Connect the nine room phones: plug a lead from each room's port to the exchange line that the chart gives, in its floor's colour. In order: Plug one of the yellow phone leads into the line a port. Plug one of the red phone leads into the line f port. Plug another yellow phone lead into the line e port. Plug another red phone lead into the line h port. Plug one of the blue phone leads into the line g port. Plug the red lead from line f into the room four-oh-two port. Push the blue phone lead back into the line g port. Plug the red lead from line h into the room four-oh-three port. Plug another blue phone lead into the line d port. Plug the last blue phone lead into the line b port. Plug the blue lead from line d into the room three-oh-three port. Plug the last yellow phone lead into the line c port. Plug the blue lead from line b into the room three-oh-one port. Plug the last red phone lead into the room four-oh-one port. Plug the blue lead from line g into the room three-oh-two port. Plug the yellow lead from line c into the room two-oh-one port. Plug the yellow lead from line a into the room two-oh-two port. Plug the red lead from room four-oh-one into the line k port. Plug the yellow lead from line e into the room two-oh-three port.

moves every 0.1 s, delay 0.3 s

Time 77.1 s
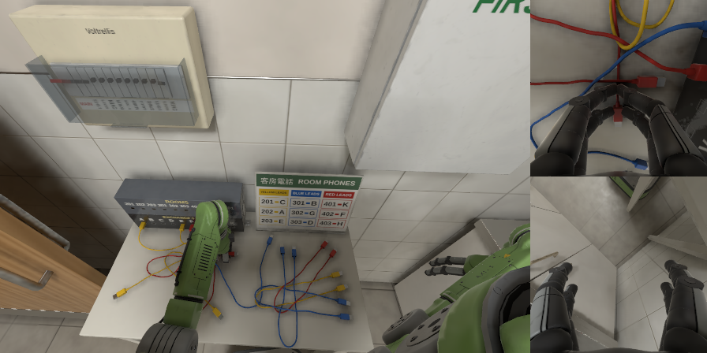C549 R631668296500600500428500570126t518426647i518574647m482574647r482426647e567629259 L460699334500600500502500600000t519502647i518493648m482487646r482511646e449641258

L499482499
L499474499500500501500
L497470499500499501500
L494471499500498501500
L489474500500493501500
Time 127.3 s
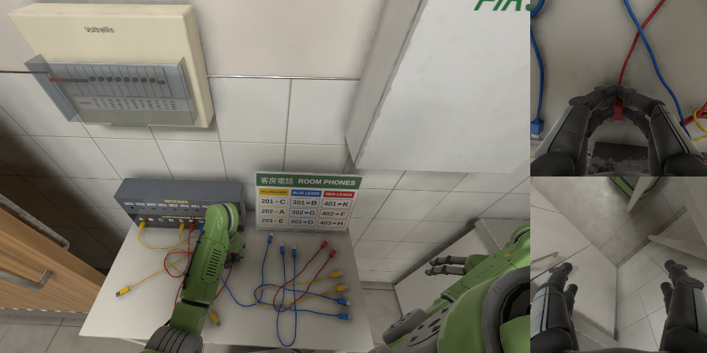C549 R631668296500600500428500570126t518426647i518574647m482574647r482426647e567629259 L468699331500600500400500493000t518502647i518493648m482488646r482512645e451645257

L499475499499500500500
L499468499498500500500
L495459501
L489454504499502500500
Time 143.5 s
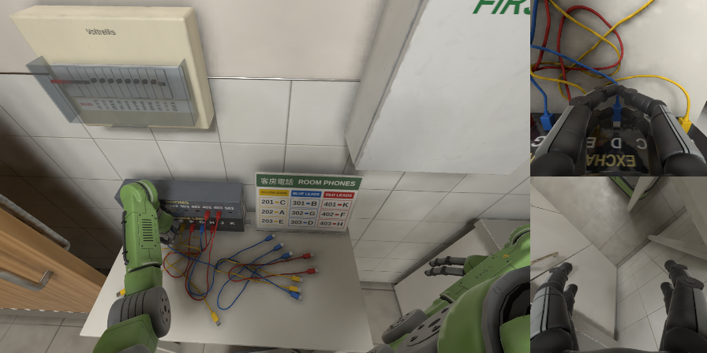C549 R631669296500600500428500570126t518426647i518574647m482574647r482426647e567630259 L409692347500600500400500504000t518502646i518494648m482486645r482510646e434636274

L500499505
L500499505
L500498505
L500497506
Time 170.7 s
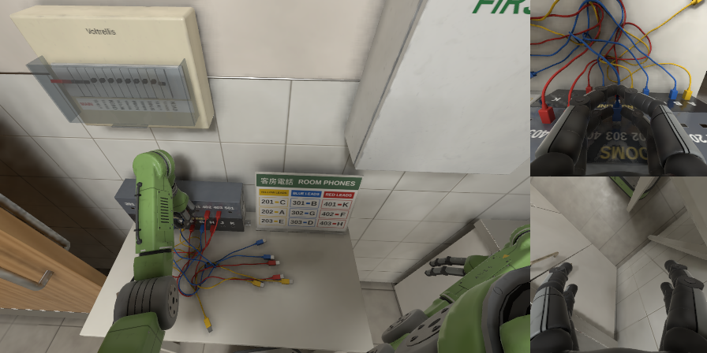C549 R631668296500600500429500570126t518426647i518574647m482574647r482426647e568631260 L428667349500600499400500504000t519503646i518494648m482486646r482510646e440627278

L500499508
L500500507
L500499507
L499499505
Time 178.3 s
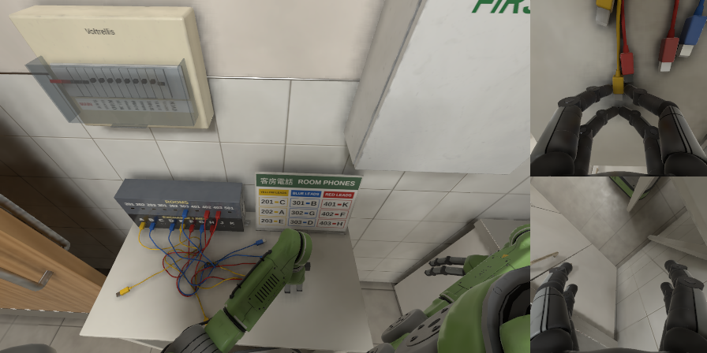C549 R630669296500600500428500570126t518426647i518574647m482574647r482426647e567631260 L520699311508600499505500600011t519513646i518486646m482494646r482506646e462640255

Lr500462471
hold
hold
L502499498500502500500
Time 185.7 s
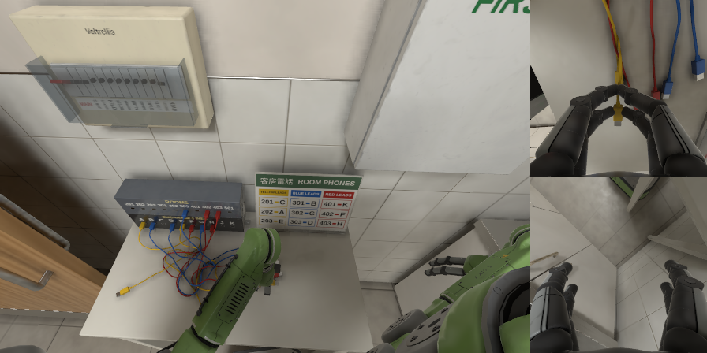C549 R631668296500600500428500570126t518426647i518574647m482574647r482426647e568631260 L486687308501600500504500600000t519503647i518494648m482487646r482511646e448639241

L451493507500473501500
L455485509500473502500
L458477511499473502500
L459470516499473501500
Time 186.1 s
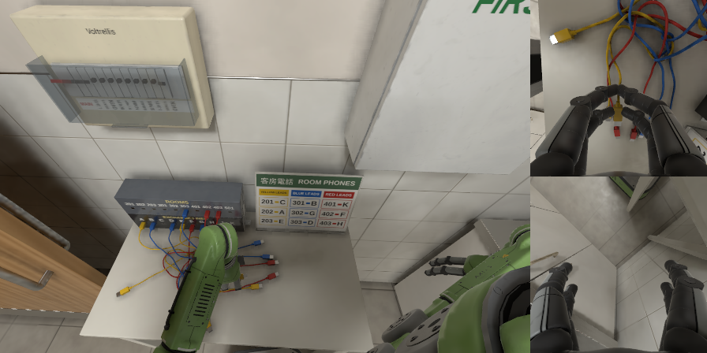C549 R631669296500600500428500570126t518426647i518574647m482574647r482426647e568631260 L466685310501600500470500596000t519503647i518494648m482487646r482511646e446638236

L460466519500472501500
L459466522500471501500
L457470523500471501500
L453478521500470501500
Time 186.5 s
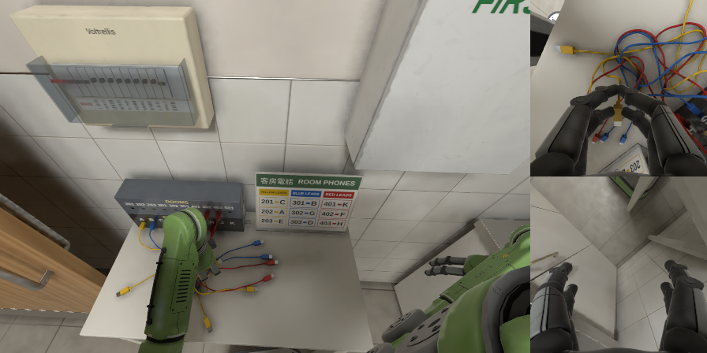C549 R631669296500600500428500570126t518426647i518574647m482574647r482426647e568631260 L448675316501600500435501576000t519503647i518494648m482487646r482511646e446634243

L449488518500470501500
L448504517500473501500
L451518518500477500500
L455529522500482500500
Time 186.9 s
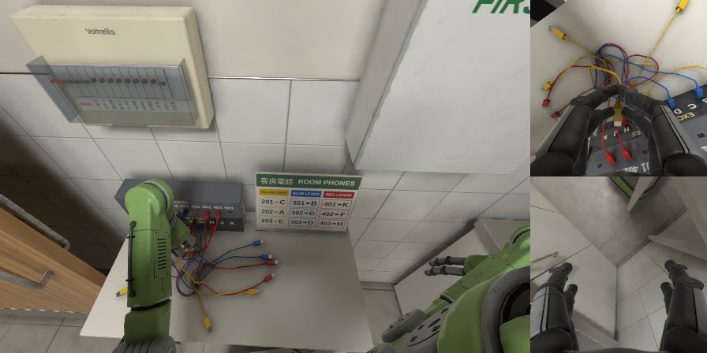C549 R631669296500600500428500570126t518426647i518574647m482574647r482426647e568631260 L427664326500600500407500536000t519503647i518494648m482487646r482511646e442628256

L460534526501487501500
L467534529501493502500
L475532529
L485530521502500501500
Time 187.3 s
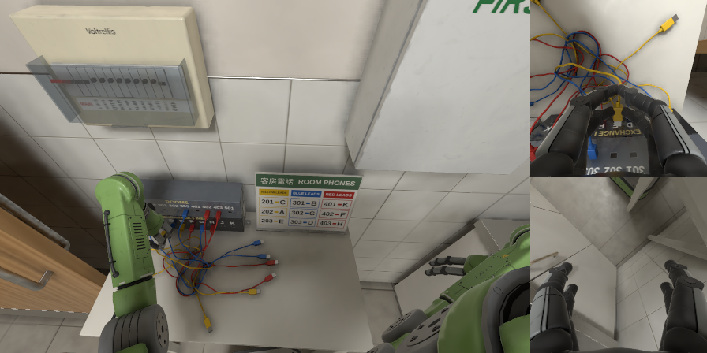C549 R631668296500600500428500570126t518426647i518574647m482574647r482426647e568631260 L409673334501600499401501510000t519503647i518494648m482487646r482511646e434633268

L494527512
L498520505
L500513501
L501507499
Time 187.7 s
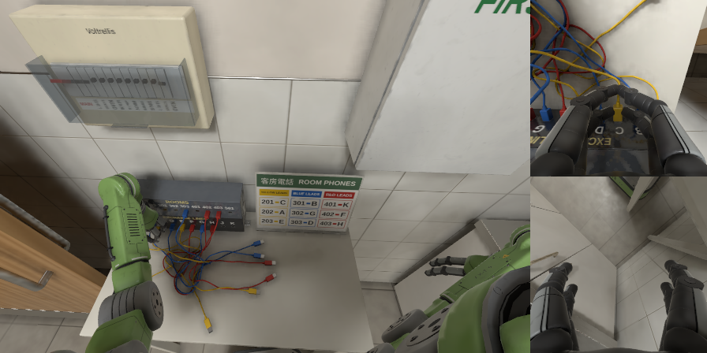C549 R631668296500600500428500570126t518426647i518574647m482574647r482426647e568631259 L400687345501600498400501506000t519503647i518494648m482487646r482511646e430634275

hold
hold
hold
hold
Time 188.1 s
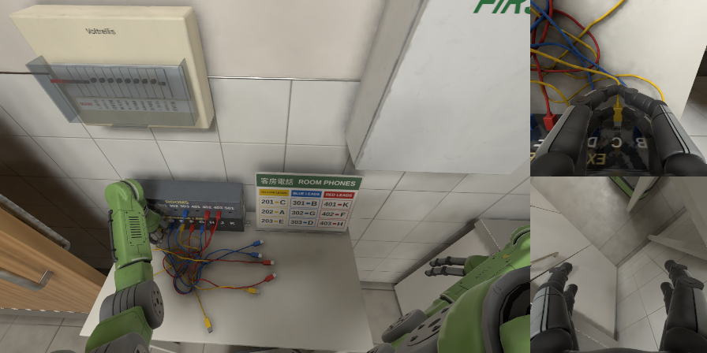C549 R631668296500600500428500570126t518426647i518574647m482574647r482426647e568631260 L400692346500600500400500506000t519503647i518494648m482487646r482511646e430635275

hold
hold
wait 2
L500500500
hold
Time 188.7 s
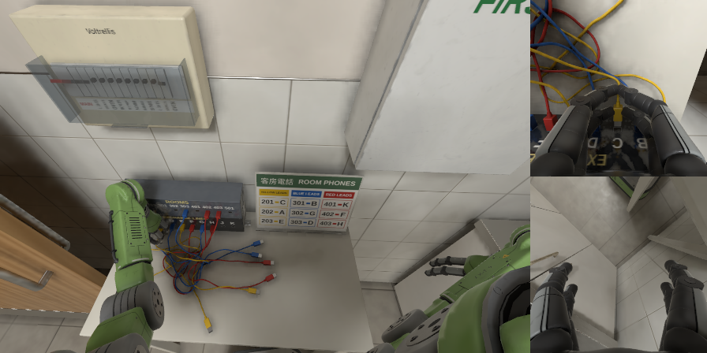C549 R631668296500600500428500570126t518426647i518574647m482574647r482426647e568631259 L400692346500600500400500506000t519503647i518494648m482487646r482511646e430635275

hold
L500499499
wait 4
L500499500
L500500502
L500500503
L500499504
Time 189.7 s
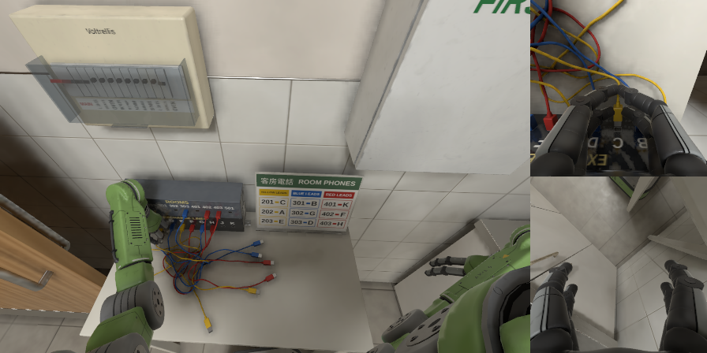C549 R631668296500600500428500570126t518426647i518574647m482574647r482426647e568631259 L400692346500600500400500506000t519503647i518494648m482487646r482511646e430635275

L500499504
L500499505
L500498505
L500498505
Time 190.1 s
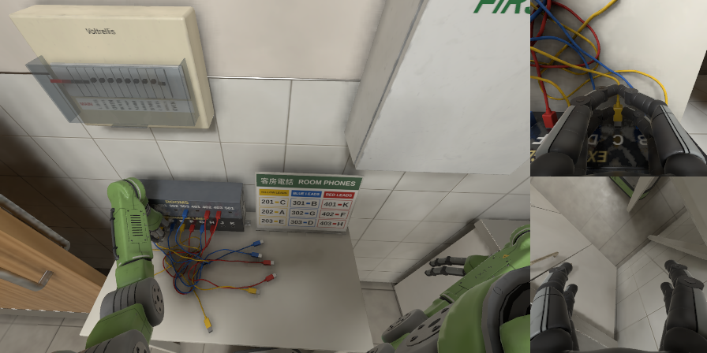C549 R631668296500600500428500570126t518426647i518574647m482574647r482426647e568631259 L400692348500600500400500506000t519503647i518494648m482487646r482511646e429634277

L500498505
L500498507
L500499507
L500498508
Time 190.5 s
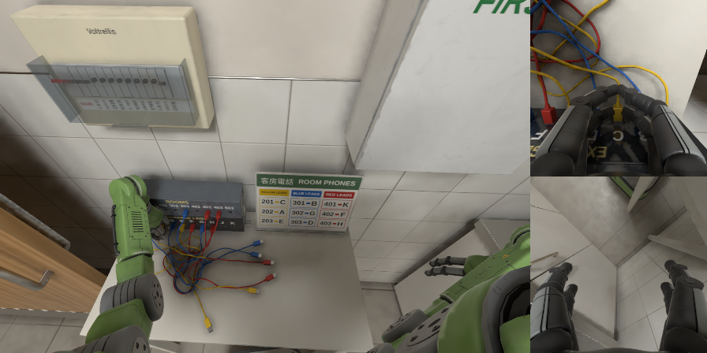C549 R631668296500600500428500570126t518426647i518574647m482574647r482426647e568631260 L400691351500600500400500506000t519503647i518494648m482487646r482511646e429633280

L500498509
L500498509
hold
L500498504
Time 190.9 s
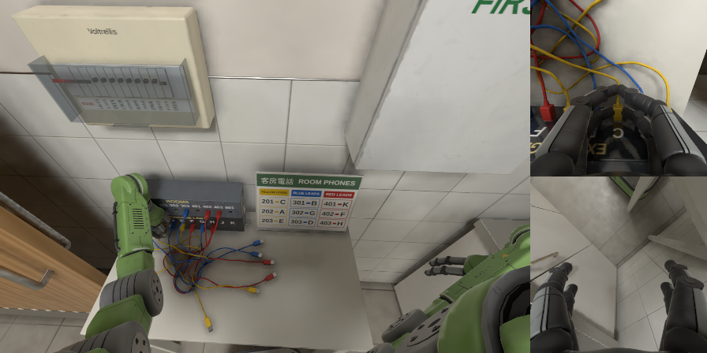C549 R631668296500600500428500570126t518426647i518574647m482574647r482426647e568631261 L400691353500600499400500506000t519503647i518494648m482487646r482512646e428632282

L500498502
L500498500
L500498499
L500498498
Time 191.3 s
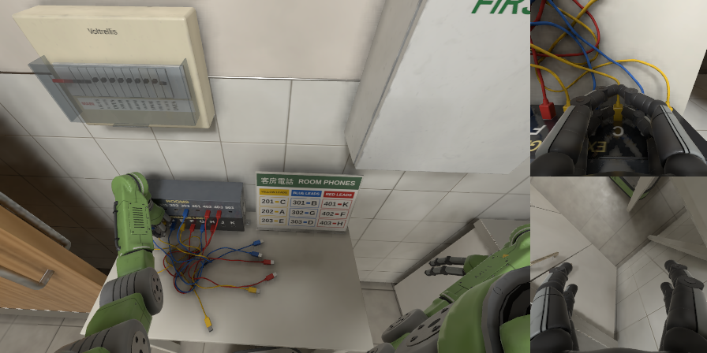C549 R631668296500600500428500570126t518426647i518574647m482574647r482426647e568631260 L401692353500600499400500506000t519503647i518494648m482488646r482512646e429632282

L500498498
hold
hold
hold
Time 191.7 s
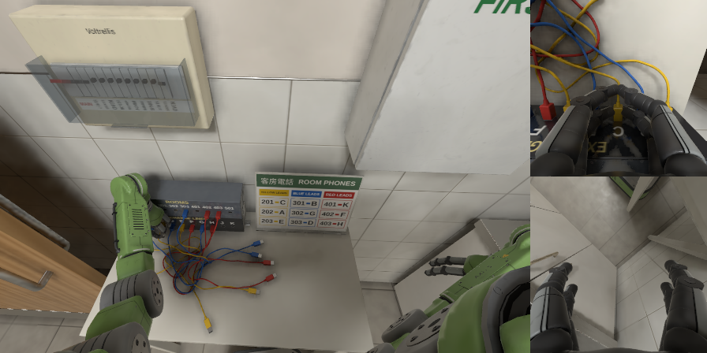C549 R631668296500600500428500570126t518426647i518574647m482574647r482426647e568631259 L400691351500600500400500506000t519503647i518494648m482488646r482512646e429632280

Lt500470479i500545464m500541472r500458471
Lt500479486i500534476m500532481r500468481
Lt500499496i500509492m500512495r500488494
Lt500513500i500490498m500496500r500505500
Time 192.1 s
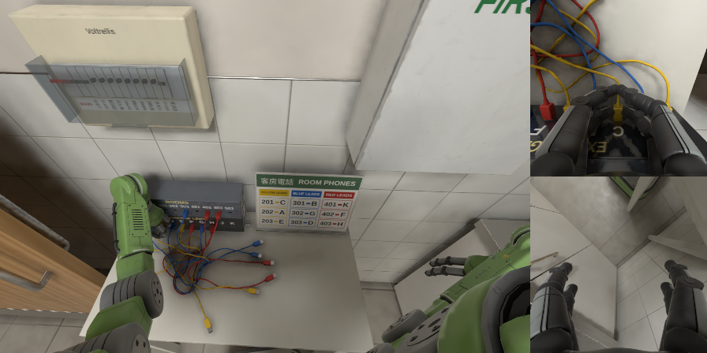C549 R631668296500600500428500570126t518426647i518574647m482574647r482426647e568631259 L400691351500600500400500506000t519503647i518494648m482488646r482512646e429632280

L500499498t500515500i500486499m500494500r500507500
Lm500494501r500507501
Lt500505501i500493501r500504501
hold
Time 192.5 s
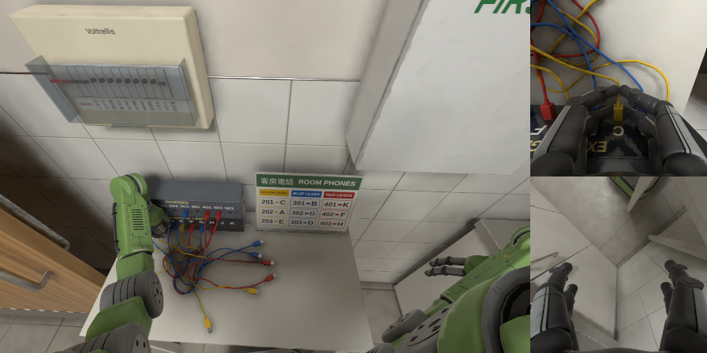C549 R631668296500600500428500570126t518426647i518574647m482574647r482426647e568631259 L400691351500600500400500506009t519514646i518488645m482485646r482516646e429632280

L500499499r500501500
L500493497
L501487494
L503489482
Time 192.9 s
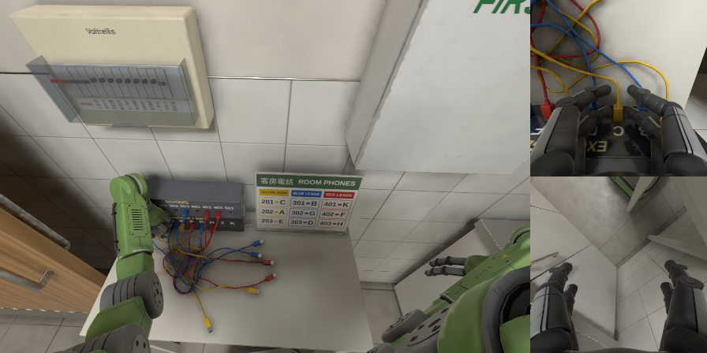C549 R631669296500600500428500570126t518426647i518574647m482574647r482426647e568631259 L400691351500600500400500506021t519519647i518482646m482482647r482518647e429632280

L506495468500501500500m500501500
L512500457500506500500r500499500
L518502451500513500500
L524500450499521500500
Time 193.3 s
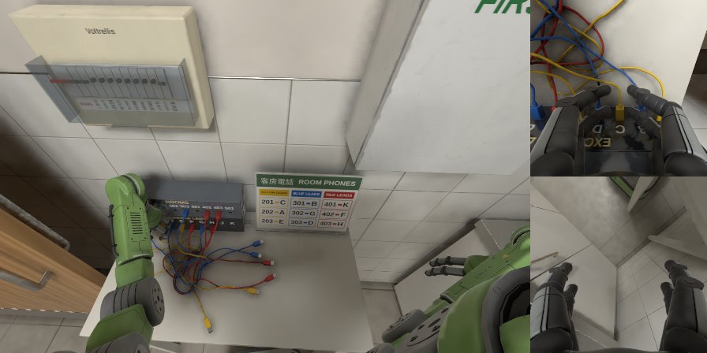C549 R631669296500600500428500570126t518426647i518574647m482574647r482426647e568631259 L402687344500600500400500507021t519519647i518482646m482481647r482519647e431635273

L531497453499528500500
L538496461499533499500
L543496469498537499500
L546495479499538500500
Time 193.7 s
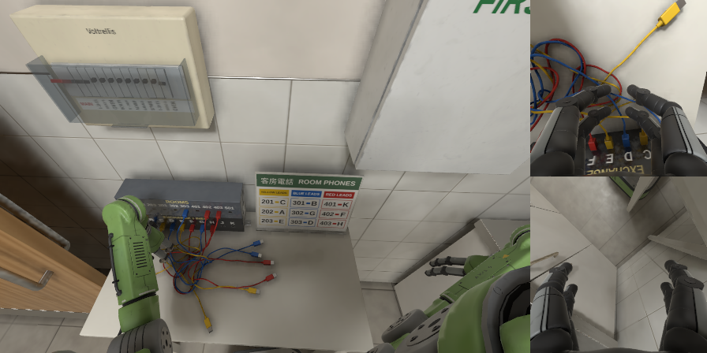C549 R631668296500600500428500570126t518426647i518574647m482574647r482426647e568631260 L412687324499600501406499535021t519519647i518482646m482482647r482518647e440641253

L549495486499538500500
L549498494499537499500
L549502500499536499500
L550506505499535499500
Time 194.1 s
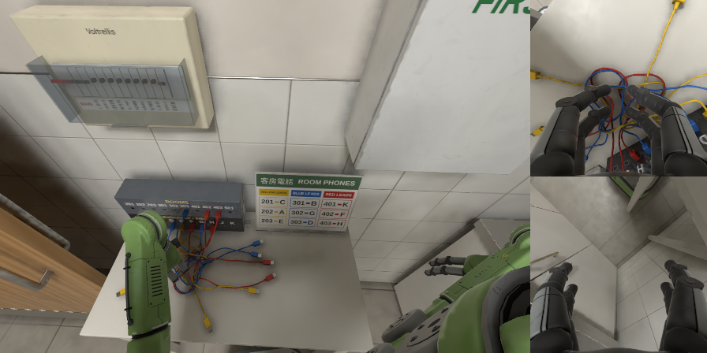C549 R631669296500600500428500570126t518426647i518574647m482574647r482426647e568631260 L431684314499600501438499579021t519519647i518482646m482482647r482518647e445641241

L551507510500534499500
L553507517500532499500
L555507522500530499500
L551507526500524499500
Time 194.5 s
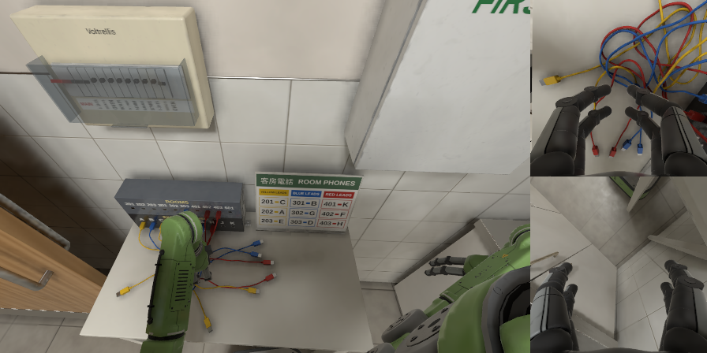C549 R631669296500600500428500570126t518426647i518574647m482574647r482426647e568631260 L453686316499600500485500599021t519519647i518482646m482482647r482518647e446640242

L545506528501517498500
L534506527501510498500
L524505525
L514506519
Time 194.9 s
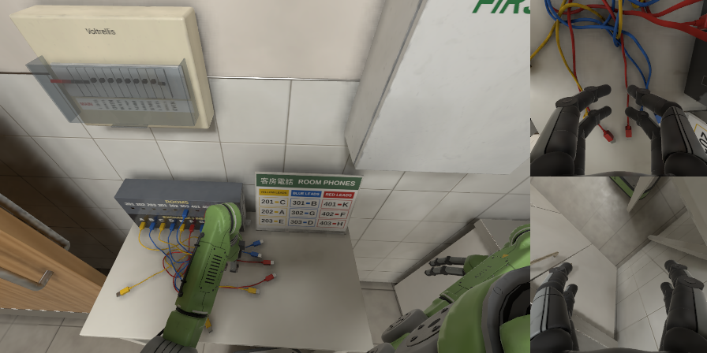C549 R631669296500600500428500570126t518426647i518574647m482574647r482426647e567631260 L474689327499600499520501598021t519519647i518482646m482482647r482518647e452639255

L507506512
L502503505
L500500501
hold
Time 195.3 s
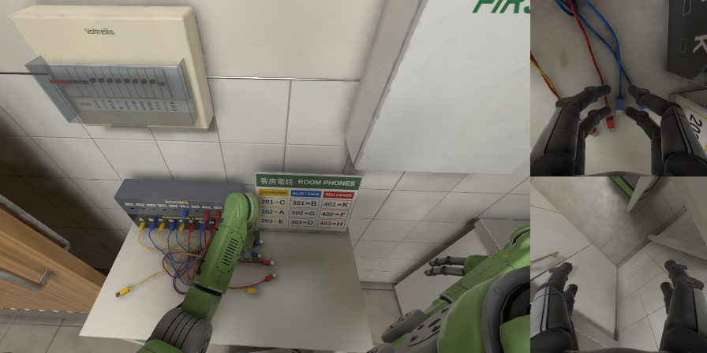C549 R630669296500600500428500570126t518426647i518574647m482574647r482426647e567631259 L482692335500600499524501597021t519519647i518482646m482482647r482518647e456638263

hold
hold
hold
hold
L500506499
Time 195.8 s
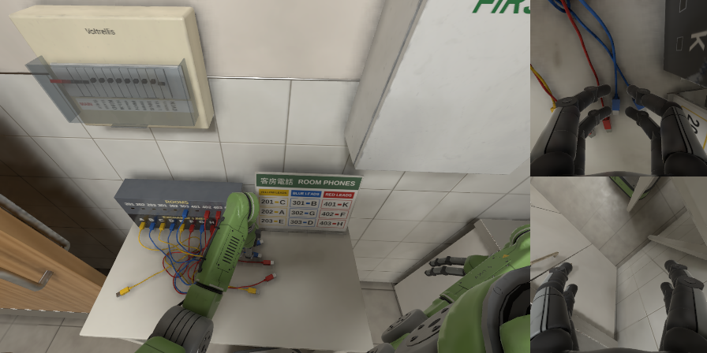C549 R631669296500600500428500570126t518426647i518574647m482574647r482426647e567631259 L482692336500600500524500597021t519519647i518482646m482482647r482518647e456638264

L500512499
L500514499
L500511499
L499509499
L499506499t500496500i500502500m500504500r500497500
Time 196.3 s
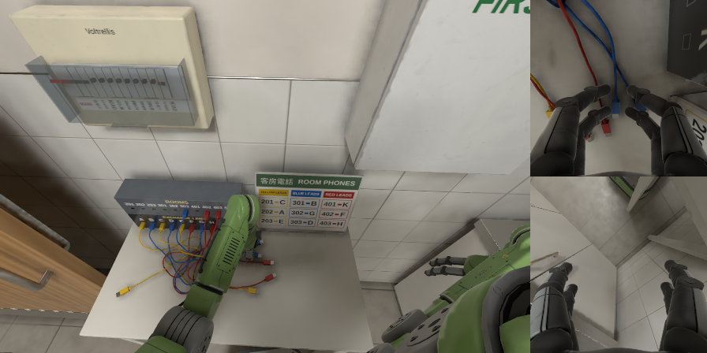C549 R631669296500600500428500570126t518426647i518574647m482574647r482426647e567631260 L482697336500600500524500597021t519519647i518482646m482482647r482518647e456639264

Lt500494500i500504500m500506500r500495500
Lt500494500i500505500
Lt500494499i500505500m500506499r500495500
Lt500494500i500505500m500501499r500500499
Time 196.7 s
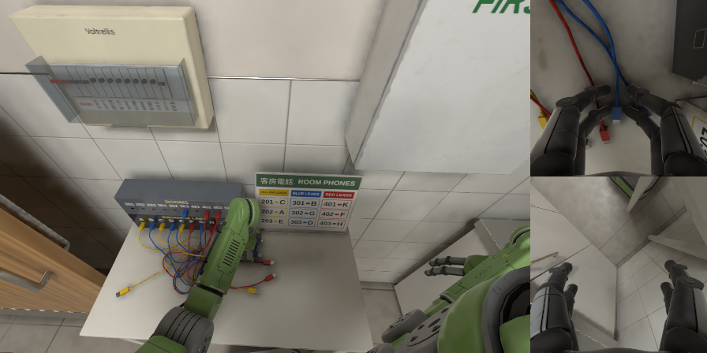C549 R631669296500600500428500570126t518426647i518574647m482574647r482426647e567631260 L482700336500600500524500597017t519516647i518483646m482484647r482516647e456639264

Lt500494499i500505500r500500499
Lt500495500i500505500
Lt500495500i500505500
Lt500495500i500505500r500501500
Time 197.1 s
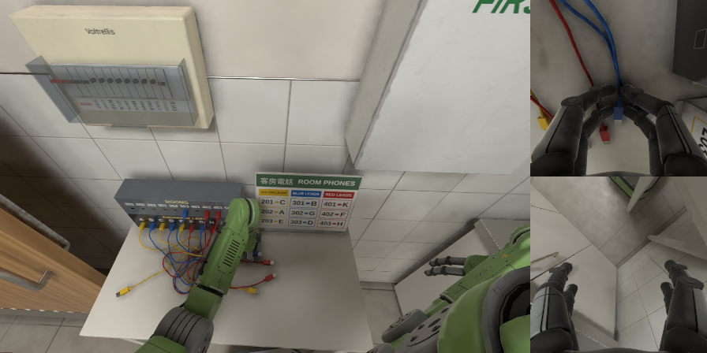C549 R631669296500600500428500570126t518426647i518574647m482574647r482426647e567631260 L482700336500600500524500597004t519509647i518489647m482486647r482515646e456639264

Lt500494499i500506499
Lt500498499i500507499
Lt500496498i500504498r500499500
Lt500485493i500520490m500517493r500483494
